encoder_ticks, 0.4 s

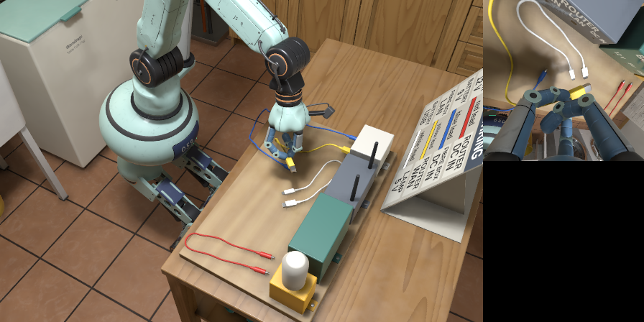R joints 12 4 100 -7 53 84, 468 -128 969, 17 -18 -97, -4 -98 18, 10, tips 0 2 137, -18 -10 95, -10 13 137. Torso joints 132. Base. Camera 767 -814 1825, -35 55 -76, 86 51 -3
2180,2098,3180,1965,2650,3002,10,0,2,137,-18,-10,95,-10,13,137,132,0,0,2048

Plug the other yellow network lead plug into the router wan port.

2153,2108,3201,2079,2585,2650,9,0,13,128,-18,-10,96,-4,2,132,132,0,0,2048
